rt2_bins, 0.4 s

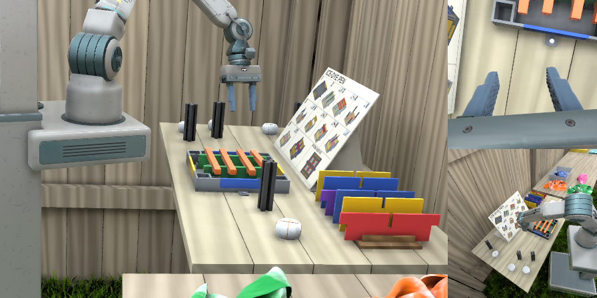R 504 -21 150, -4 -33 -94, -99 11 0, 54. Base. Camera -482 -1554 544, 50 82 -28, 86 -50 8

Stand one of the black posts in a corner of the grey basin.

0 143 215 140 168 126 167 130 128 128 128
